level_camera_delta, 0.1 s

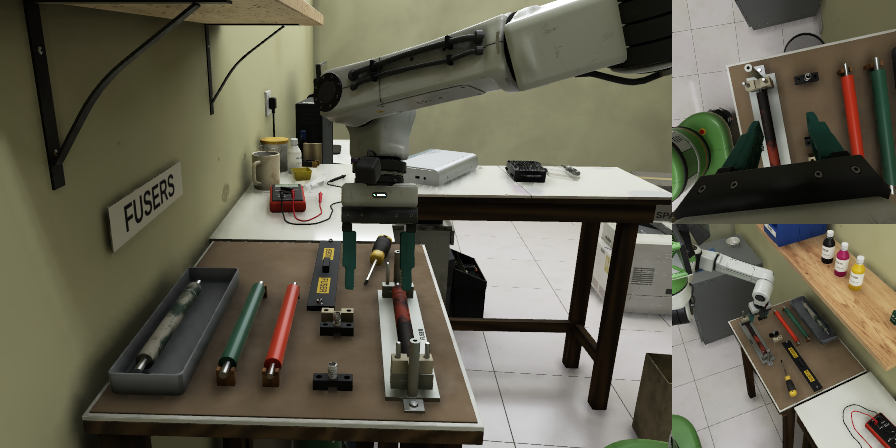R 55 288 664, -1 94 -33, -100 0 4, 61. Base. Camera 398, 0 31 95, 100 0 0

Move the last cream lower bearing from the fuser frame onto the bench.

R522504452524500499500 B500500500
